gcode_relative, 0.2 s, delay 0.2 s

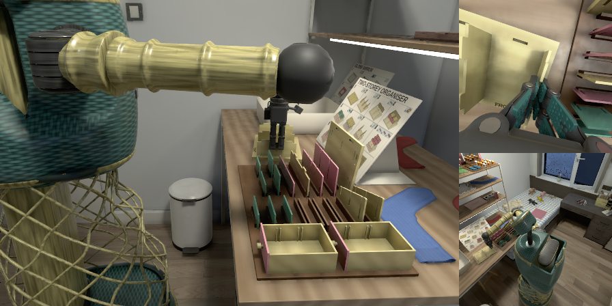R 665 29 59, 1 0 -100, -29 -96 0, 3. Base. Camera 299 -1028 460, 17 91 -37, 98 -18 1

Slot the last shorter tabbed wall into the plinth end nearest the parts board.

G91 G1 X0.3 Y-0.7 Z0.3 A0.0 B0.0 C0.0 S19.3
